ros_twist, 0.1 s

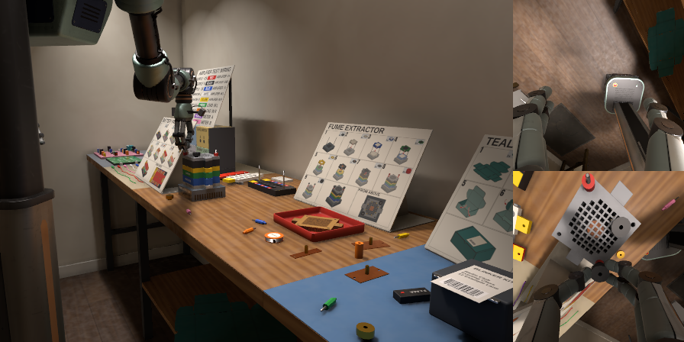R 585 -168 187, 0 0 -100, -99 17 0, 16, tips 0 -17 146, 12 17 147, -12 17 147. L 367 309 221, 0 0 -100, 0 -100 0, 126, tips 0 75 145, 12 -74 147, -12 -74 147. Base. Camera -797 -615 350, 97 13 -18, 14 -99 0

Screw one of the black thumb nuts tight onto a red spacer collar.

right_twist: {linear: {x: 0.002, y: 0.006, z: -0.040}, angular: {x: 0.00, y: 0.00, z: 0.00}}
right_gripper: {position: 0.001}
right_thumb: {thumb_x: 0.000, thumb_y: 0.000, thumb_z: 0.000}
right_index: {index_x: 0.000, index_y: 0.000, index_z: 0.000}
right_middle: {middle_x: 0.000, middle_y: 0.000, middle_z: 0.000}
left_twist: {linear: {x: 0.000, y: 0.000, z: 0.000}, angular: {x: 0.00, y: 0.00, z: 0.00}}
left_gripper: {position: 0.126}
left_thumb: {thumb_x: 0.000, thumb_y: 0.000, thumb_z: 0.000}
left_index: {index_x: 0.000, index_y: 0.000, index_z: 0.000}
left_middle: {middle_x: 0.000, middle_y: 0.000, middle_z: 0.000}
cmd_vel: {linear: {x: 0.000, y: 0.000}, angular: {z: 0.00}}
